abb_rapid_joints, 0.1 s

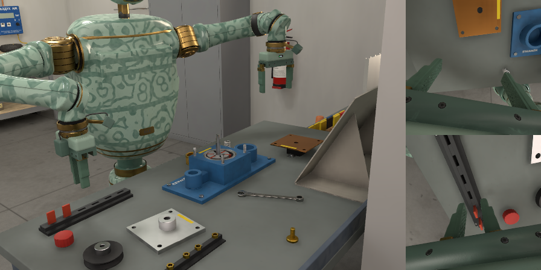R joints 91 69 -92 109 -125 100 -84, 440 -356 97, 0 1 -100, 100 6 0, 26. L joints 124 71 -110 113 136 -112 68, 420 362 212, 0 0 -100, -17 -99 0, 103. Torso joints 330. Base. Camera 1332 -673 491, -75 58 -31, 62 78 -4
T_ROB_R: MoveAbsJ [91.1,68.8,-92.4,109.1,-125.0,99.5,-83.6], vmax, fine, tool0;
T_ROB_R: g_MoveTo 25.7;
T_ROB_L: MoveAbsJ [123.8,71.1,-109.8,113.4,136.3,-112.0,67.9], vmax, fine, tool0;
T_ROB_L: g_MoveTo 103.4;
Set_torso [329.8];
Set_base [0.0,0.0,0.0];

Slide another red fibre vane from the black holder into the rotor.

T_ROB_R: MoveAbsJ [91.0,72.1,-93.4,106.2,-124.5,98.1,-94.0], vmax, fine, tool0;
T_ROB_L: MoveAbsJ [123.7,71.1,-109.8,113.3,136.3,-112.0,67.8], vmax, fine, tool0;
